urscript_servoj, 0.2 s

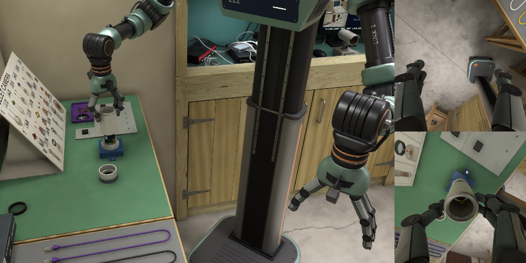R joints -16 43 111 41 -90 -158, 345 -399 989, -1 0 -100, -99 14 1, 49, tips 0 -33 145, 12 33 146, -12 33 146. L joints 18 27 96 29 -114 93, 489 382 1089, 0 0 -100, 0 -100 0, 126, tips 0 75 145, 12 -74 147, -12 -74 147. Torso joints 931. Base. Camera 1090 475 1627, -70 -48 -53, -58 82 3
servoj([-0.2781, 0.7546, 1.9417, 0.7199, -1.5771, -2.7501]) # right
rq_move(155) # right
set_thumb([0.000, -0.033, 0.145]) # right
set_index([0.012, 0.033, 0.146]) # right
set_middle([-0.012, 0.033, 0.146]) # right
servoj([0.3215, 0.4766, 1.6829, 0.4978, -1.9914, 1.6268]) # left
rq_move(0) # left
set_thumb([0.000, 0.075, 0.145]) # left
set_index([0.012, -0.074, 0.147]) # left
set_middle([-0.012, -0.074, 0.147]) # left
set_torso([0.931])
set_base([0.000, 0.000, 0.0000])

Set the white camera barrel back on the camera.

servoj([-0.2784, 0.7395, 1.9279, 0.7055, -1.5691, -2.7629]) # right
rq_move(185) # right
set_thumb([0.000, -0.002, 0.133]) # right
set_index([0.012, 0.007, 0.139]) # right
set_middle([-0.012, 0.007, 0.139]) # right
set_base([0.000, 0.000, 0.0002])
